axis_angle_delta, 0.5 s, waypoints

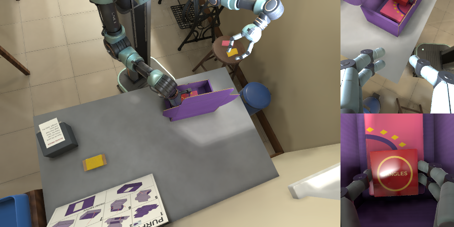R 446 -161 41, 19 35 -92, 88 -47 0, 71, tips 0 -48 145, 12 40 147, -12 40 147. L 462 176 177, 0 -67 -75, -100 0 0, 40, tips 0 29 146, 12 -28 146, -12 -28 146. Base. Camera 609 -512 895, -17 30 -94, 68 72 11

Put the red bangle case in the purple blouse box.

right position: 0.0 0.0 0.0; rotation: 0.38 0.59 -0.71 0.1; gripper: 8.9; thumb: 0.0 -0.7 0.0; index: 0.0 1.1 0.0; middle: 0.0 1.1 0.0
left position: 0.0 0.0 0.0; rotation: 0.94 0.34 -0.04 0.1; gripper: 4.0; thumb: 0.0 0.0 0.0; index: 0.0 0.0 0.0; middle: 0.0 0.0 0.0
base: 0.0 0.0 0.0
